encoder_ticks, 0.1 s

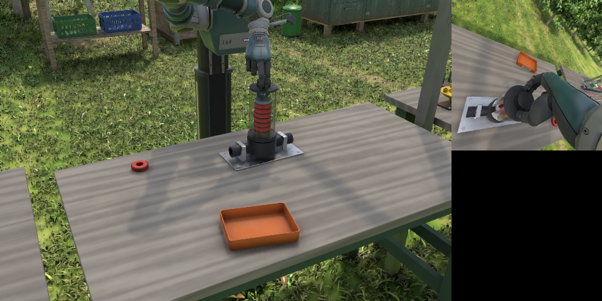R joints 118 23 -105 135 -102 94 -47, 387 -10 260, 0 1 -100, 92 -39 0, 50, tips 15 15 124, 24 81 125, 7 79 125, -10 41 60, -22 40 55. Torso joints 674. Base. Camera 1605 -613 738, -82 32 -47, 37 93 -1
3395,2305,849,3583,893,3117,1517,50,15,15,124,24,81,125,7,79,125,-10,41,60,-22,40,55,674,0,0,2048

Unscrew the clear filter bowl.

3431,2203,811,3469,1088,3172,1787,49,16,15,124,24,78,125,7,79,125,-10,39,64,-21,40,58,675,0,0,2048
